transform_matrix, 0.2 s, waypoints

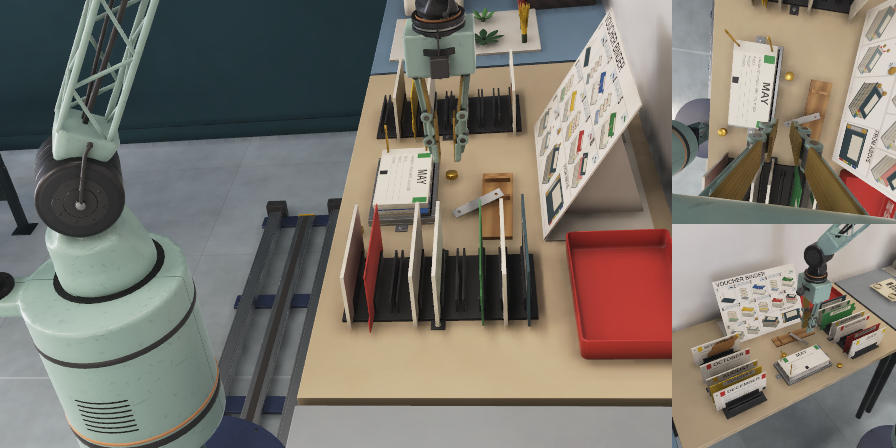R 296 -586 140, 2 1 -100, 1 -100 -1, 25. Camera -1107 -678 942, 81 19 -56, 13 -98 -13
matrix: 1.000 0.006 0.021 0.296 0.006 -1.000 0.006 -0.586 0.021 -0.006 -1.000 0.140; gripper: 0.025

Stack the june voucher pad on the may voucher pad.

matrix: 1.000 0.002 0.000 0.243 0.002 -1.000 -0.003 -0.625 0.000 0.003 -1.000 0.155; gripper: 0.024
